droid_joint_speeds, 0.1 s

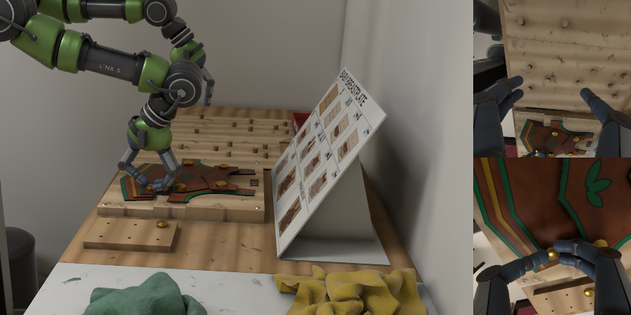R joints -1 -3 78 12 -113 18, 359 -194 3, 1 -1 -100, 96 -27 2, 9, tips 0 -13 127, 12 10 130, -12 15 132. L joints -10 -17 108 -4 -52 -173, 419 167 103, -1 -1 -100, 100 -8 -1, 89, tips 0 53 145, 12 -52 147, -12 -53 146. Torso joints 832. Base. Camera 464 -1261 453, 6 94 -33, 100 -5 4

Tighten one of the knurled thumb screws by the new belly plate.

[0.25, -0.15, 0.15, 0.65, 0.49, 1.16, 1.00, 0.000, 0.000, 0.000, 0.000, 0.000, 0.000, 0.000, 0.000, 0.000, 0.00, 0.00, 0.00, 0.00, 0.00, 0.00, 0.29, 0.000, 0.000, 0.000, 0.000, 0.000, 0.000, 0.000, 0.000, 0.000, 0.000, 0.000, 0.000, 0.00]
